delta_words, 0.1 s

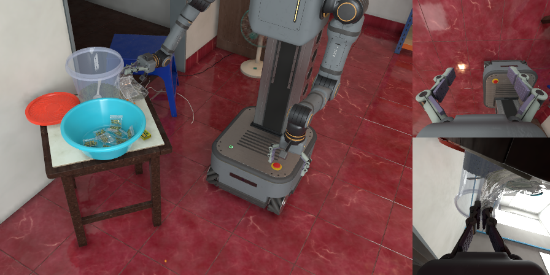R -287 955 1505, -59 -17 -79, 76 19 -62, 2. L 336 1004 1005, 0 100 0, -87 0 50, 106. Camera 1538, 4 66 75, 100 -6 0

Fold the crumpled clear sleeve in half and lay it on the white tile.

R right 10 up 3 near 6 tipaway 7 ccw 1 tipleft 9 close 1 L right 0 tipaway 0
